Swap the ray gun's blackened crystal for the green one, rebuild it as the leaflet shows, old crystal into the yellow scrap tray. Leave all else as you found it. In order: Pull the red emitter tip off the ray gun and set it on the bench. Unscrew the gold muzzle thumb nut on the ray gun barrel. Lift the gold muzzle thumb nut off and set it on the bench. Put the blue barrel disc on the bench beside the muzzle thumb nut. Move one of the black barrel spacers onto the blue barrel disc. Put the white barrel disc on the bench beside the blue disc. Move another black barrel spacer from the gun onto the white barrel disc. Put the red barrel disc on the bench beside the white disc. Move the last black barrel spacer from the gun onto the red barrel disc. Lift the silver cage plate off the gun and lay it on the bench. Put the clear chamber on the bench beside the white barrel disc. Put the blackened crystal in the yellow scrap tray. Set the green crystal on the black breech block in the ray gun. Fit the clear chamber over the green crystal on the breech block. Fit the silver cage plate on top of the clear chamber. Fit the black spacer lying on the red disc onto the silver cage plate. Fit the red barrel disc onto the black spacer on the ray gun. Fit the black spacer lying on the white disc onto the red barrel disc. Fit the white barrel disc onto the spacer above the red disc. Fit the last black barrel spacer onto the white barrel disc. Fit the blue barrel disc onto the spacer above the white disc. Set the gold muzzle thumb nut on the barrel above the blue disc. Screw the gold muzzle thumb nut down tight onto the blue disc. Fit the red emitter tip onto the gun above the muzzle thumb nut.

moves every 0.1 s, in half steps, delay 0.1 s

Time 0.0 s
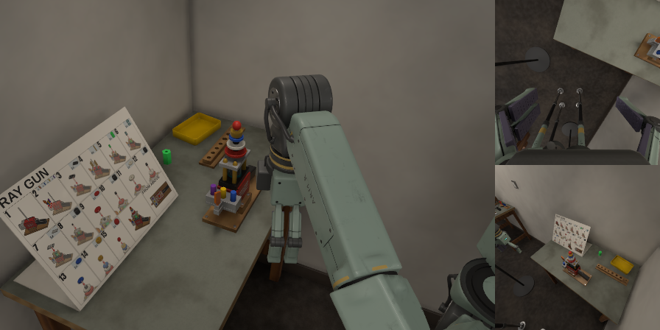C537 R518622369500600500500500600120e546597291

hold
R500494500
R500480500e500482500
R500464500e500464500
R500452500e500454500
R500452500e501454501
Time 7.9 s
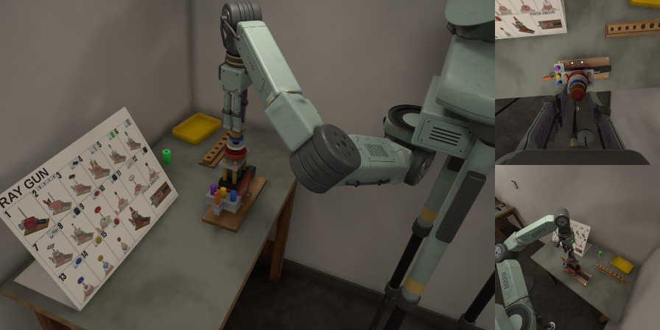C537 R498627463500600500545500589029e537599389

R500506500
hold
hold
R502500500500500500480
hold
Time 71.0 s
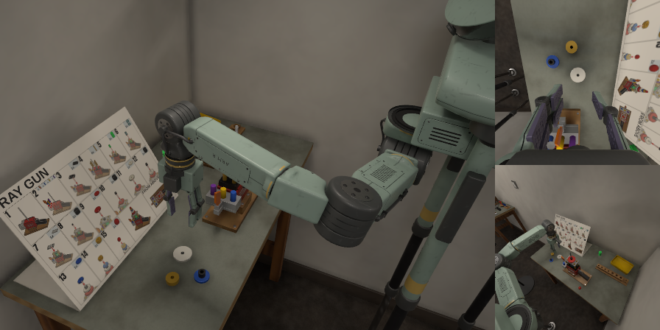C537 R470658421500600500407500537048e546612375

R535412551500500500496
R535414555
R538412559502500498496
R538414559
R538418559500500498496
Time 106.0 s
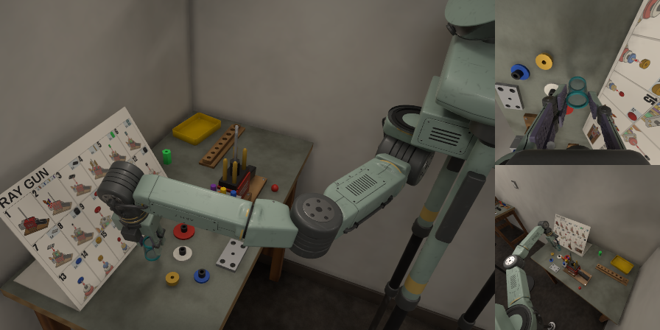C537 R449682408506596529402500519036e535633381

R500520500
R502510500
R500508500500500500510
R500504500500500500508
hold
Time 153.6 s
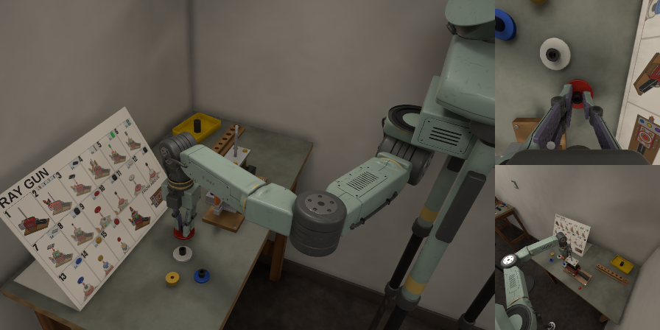C537 R465692436500600500407500537017e537628380

hold
hold
R500484500
R500464500
R500436500
R500416500
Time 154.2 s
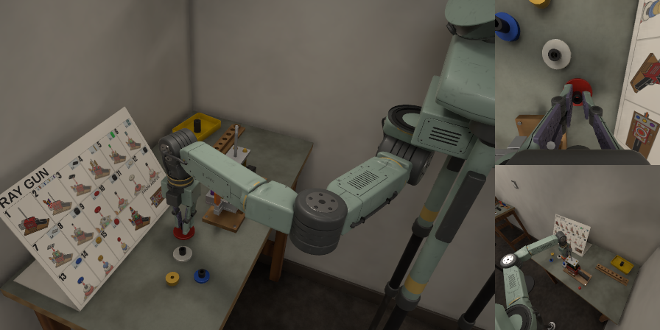C537 R465687436500600500407500537016e537624380

R500402500
R500396500
R500398500
R500396502
R502396504
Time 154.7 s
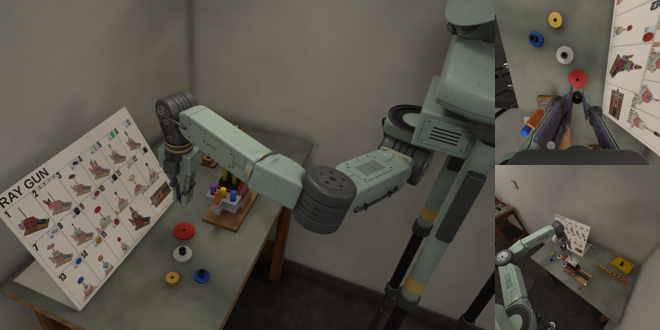C537 R465660436500600500407499537016e537611383

R507398507
R520404516
R535408529
R546414538
R548422544
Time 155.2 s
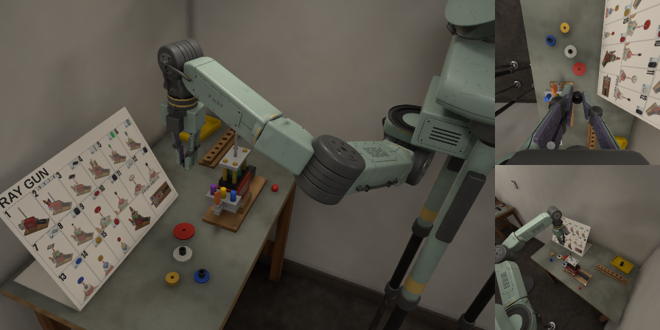C537 R471634440499600500407499537016e540598387

R553432547
R559444553
R568466560
R572488562e498496504
R568500558e488510503
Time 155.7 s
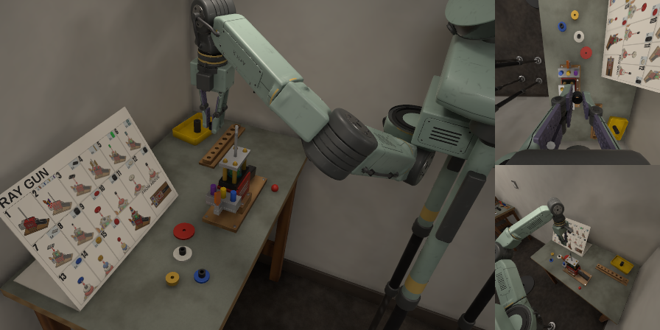C537 R487619455499600500407499537016e542591390

R555506547e486514503
R535516531
R515522515
R504518504
hold
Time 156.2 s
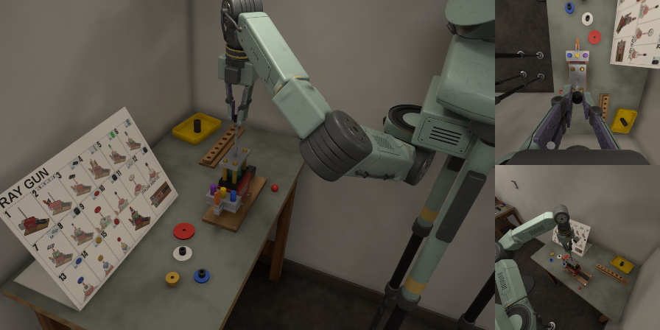C537 R498622464500600500407500537016e540593390

R500500500
hold
hold
R500506500
R498510500
R498510500
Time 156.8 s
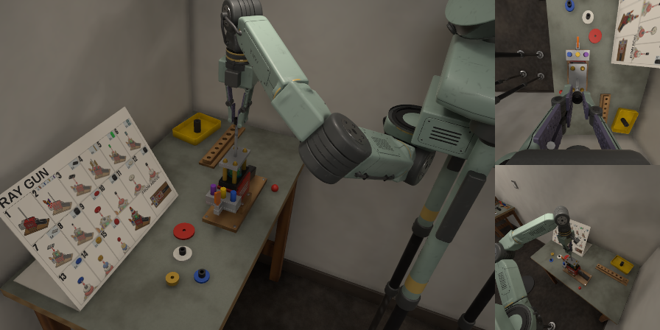C537 R498624464500600500407500537016e540594390

R500508500
R500508500
R500508500
R500508500
R500508500
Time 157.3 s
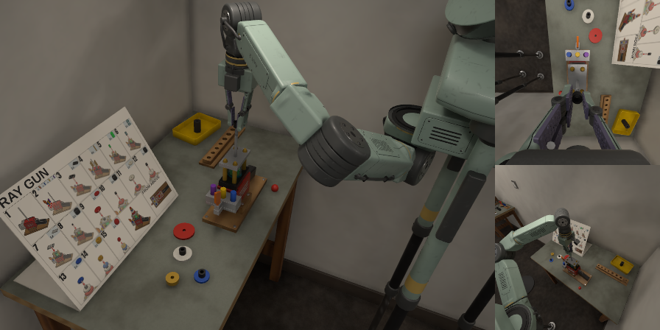C537 R497626464500600500407500537016e539595389

hold
hold
hold
R500516500
R500538500
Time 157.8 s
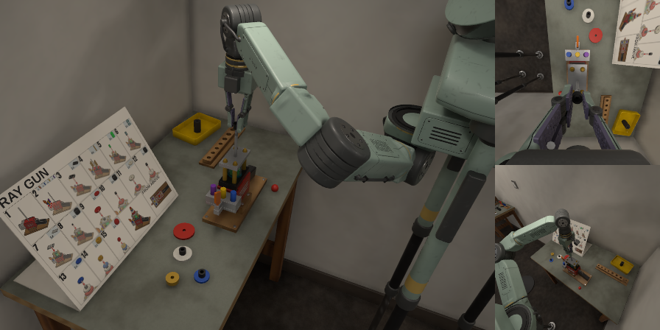C537 R497628464500600500407500537016e539596389

R500564500
R500578500
R500578500
R500564500
R500540500
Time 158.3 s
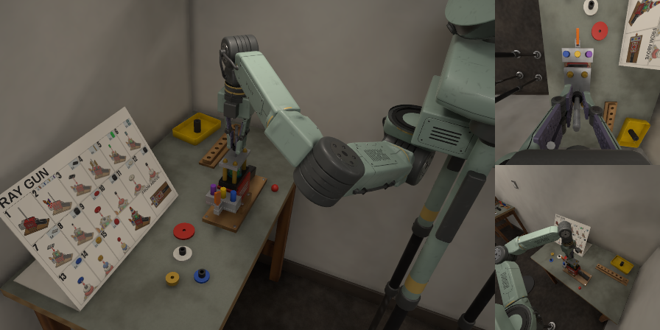C537 R497646464500600500407500537016e538604385

R502520500500500500511
hold
hold
hold
hold
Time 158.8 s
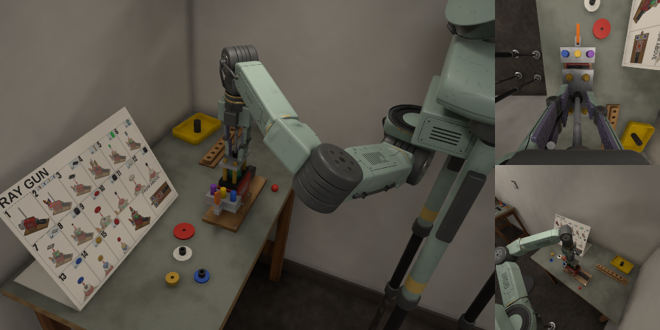C537 R498649464500600500407500537027e538606385

hold
R498484500
R498462500
R500432500
R502412498
R498404498
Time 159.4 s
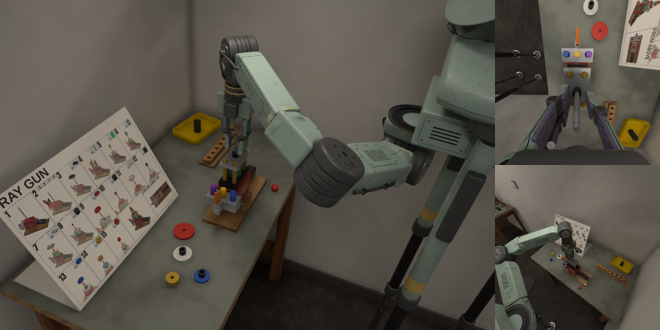C537 R497638464500600501407500537028e539600387

R493414495500500500505
R478440484
R461466468500500500513
R441488449
R426502435498500500512
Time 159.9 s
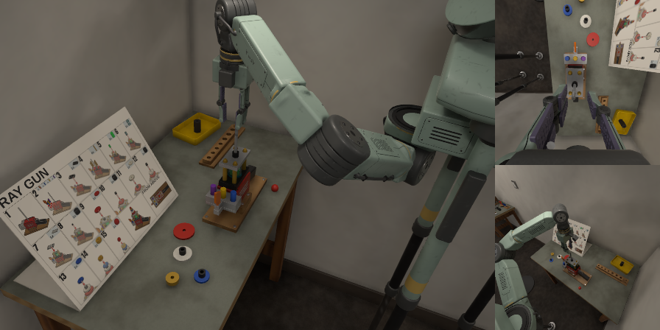C537 R491621459500600501407500537041e539595390

R426522435
R430544440500500500519
R437564446
R443578451498500502517
R450588456e501524486
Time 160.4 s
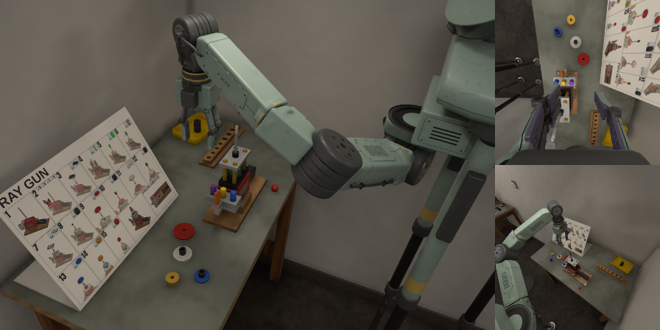C537 R473632442501600501407500537065e536604387

R458592464e505512487
R474600476e504526484
R489606491
R498610498
R500608500
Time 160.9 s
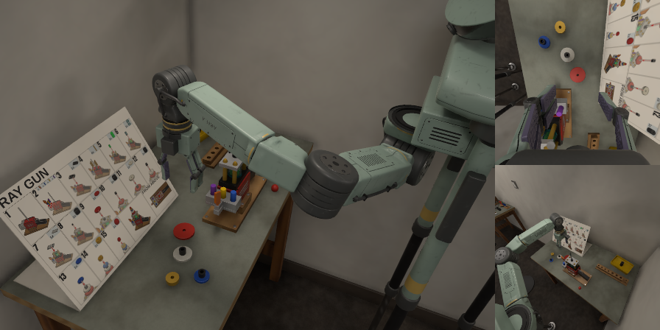C537 R465658436500600500407500537072e537613383

R502608500
R502604500
R500586500
R500568500
R500538500500500500500
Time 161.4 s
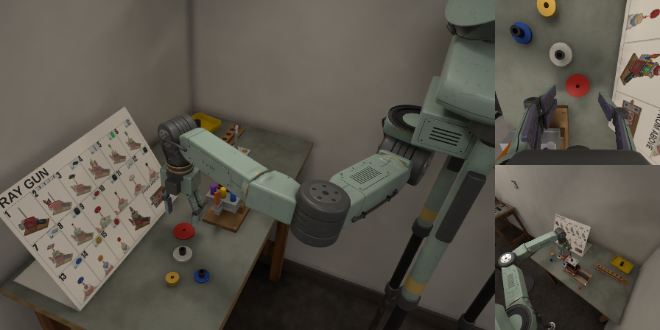C537 R465684436500600500407500537072e536625380

R500516500
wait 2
R500500500
hold
R500502500500500500497
R500510500
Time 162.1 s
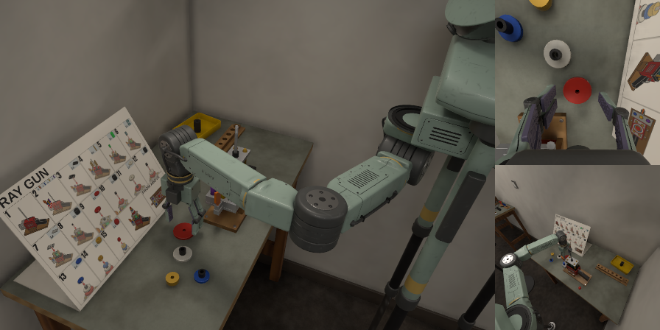C537 R465688436500600500407500537072e536626380

R500520500500500500496
R500526502
R500526502500500500495
R500520500
R500512500
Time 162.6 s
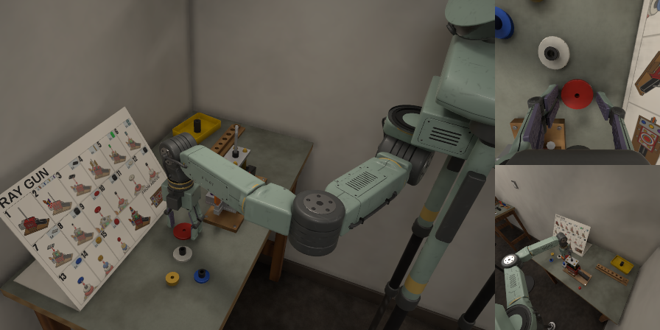C537 R465694436500600500407500537063e536629380

hold
hold
R500500500500500500488
hold
hold
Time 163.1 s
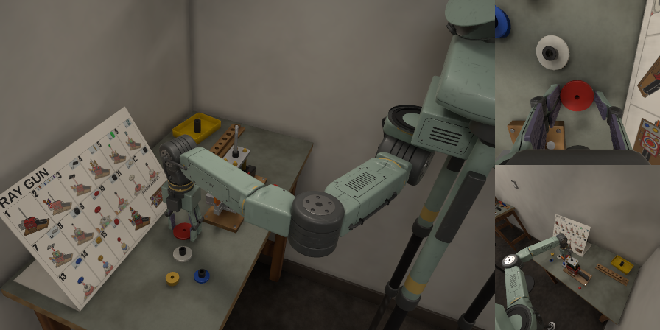C537 R465695436500600500407500537057e536629380

hold
hold
R500500498500500500494
hold
R500500500
hold
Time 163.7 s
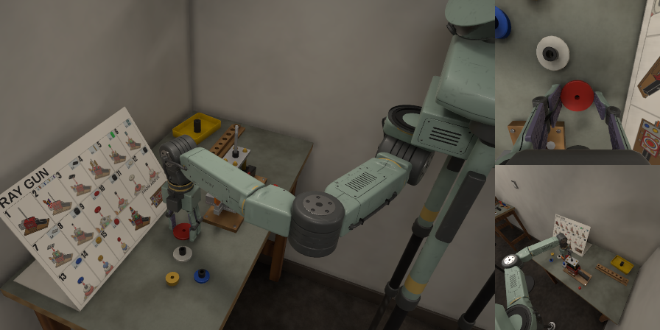C537 R465695436500600500407500537056e536629380

R500496500
R500484500
R500466500
R500436500
R500410500
R500396500
